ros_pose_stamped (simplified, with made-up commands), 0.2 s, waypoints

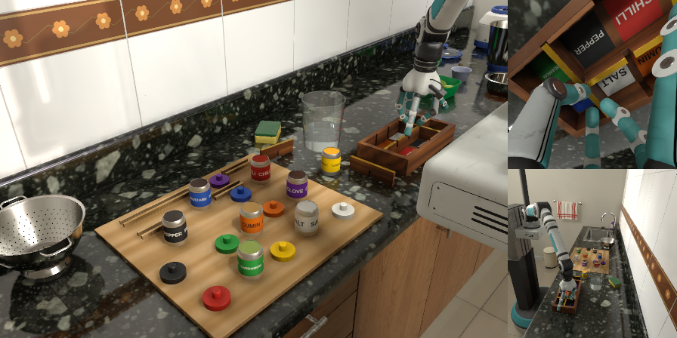R 513 -494 915, 5 0 -100, 100 2 5, 20, tips 0 -17 146, 108 -35 134, 11 15 147, -11 15 146, -113 -37 129. Base. Camera -30 664 1463, 63 -60 -50, -70 -71 -3
pose: {position: {x: 0.5131, y: -0.4938, z: 0.9149}, orientation: {x: 0.699, y: 0.715, z: 0.017, w: 0.018}}
gripper: {position: 0.0196}
thumb: {thumb_x: 0.0000, thumb_y: -0.0171, thumb_z: 0.1460}
index: {index_x: 0.1080, index_y: -0.0351, index_z: 0.1336}
middle: {middle_x: 0.0105, middle_y: 0.0146, middle_z: 0.1466}
ring: {ring_x: -0.0109, ring_y: 0.0148, ring_z: 0.1463}
little: {little_x: -0.1129, little_y: -0.0366, little_z: 0.1290}
base: {forward: 0.0000, left: 0.0000, turn_left: 0.000}

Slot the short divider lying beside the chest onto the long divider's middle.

pose: {position: {x: 0.5136, y: -0.4935, z: 0.9128}, orientation: {x: 0.699, y: 0.715, z: 0.018, w: 0.019}}
gripper: {position: 0.0205}
thumb: {thumb_x: 0.0000, thumb_y: -0.0185, thumb_z: 0.1470}
index: {index_x: 0.1120, index_y: -0.0363, index_z: 0.1295}
middle: {middle_x: 0.0105, middle_y: 0.0143, middle_z: 0.1464}
ring: {ring_x: -0.0111, ring_y: 0.0149, ring_z: 0.1463}
little: {little_x: -0.1134, little_y: -0.0372, little_z: 0.1286}
